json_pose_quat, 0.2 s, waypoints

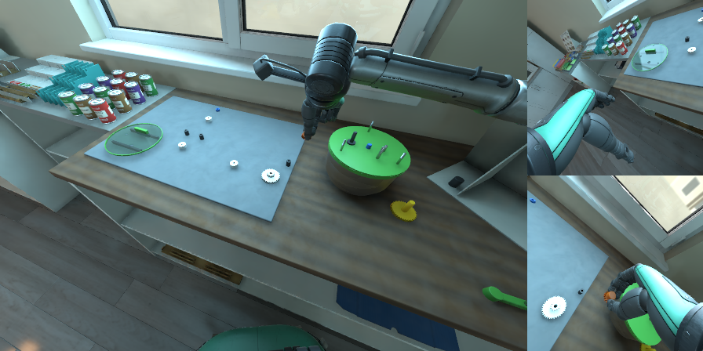R 552 -150 174, 4 -3 -100, 91 -40 5, 8, tips 15 36 124, 24 61 125, 6 56 125, -10 42 56, -22 42 51. L 389 429 212, 0 0 -100, -86 -51 0, 96, tips 15 12 123, 21 -106 124, 4 -106 125, -13 -107 122, -28 -104 102. Base. Head -4 37. Camera 172 -7 448, 66 -6 -74, -7 -100 2
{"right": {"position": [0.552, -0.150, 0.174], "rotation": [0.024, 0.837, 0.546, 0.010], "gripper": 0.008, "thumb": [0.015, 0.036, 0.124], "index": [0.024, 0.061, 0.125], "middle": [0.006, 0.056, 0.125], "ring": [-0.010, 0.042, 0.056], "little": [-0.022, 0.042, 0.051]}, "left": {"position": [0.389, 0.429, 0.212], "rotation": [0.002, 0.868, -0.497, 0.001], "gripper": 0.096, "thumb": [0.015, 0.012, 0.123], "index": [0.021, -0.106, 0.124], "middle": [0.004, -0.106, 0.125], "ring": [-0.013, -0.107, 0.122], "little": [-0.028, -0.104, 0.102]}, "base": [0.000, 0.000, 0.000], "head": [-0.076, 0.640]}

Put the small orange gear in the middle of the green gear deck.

{"right": {"position": [0.552, -0.204, 0.190], "rotation": [0.022, 0.849, 0.528, 0.005], "gripper": 0.000, "thumb": [0.016, 0.051, 0.118], "index": [0.022, 0.051, 0.122], "middle": [0.006, 0.050, 0.123], "ring": [-0.010, 0.043, 0.056], "little": [-0.021, 0.041, 0.051]}, "left": {"position": [0.389, 0.428, 0.212]}, "head": [-0.078, 0.640]}
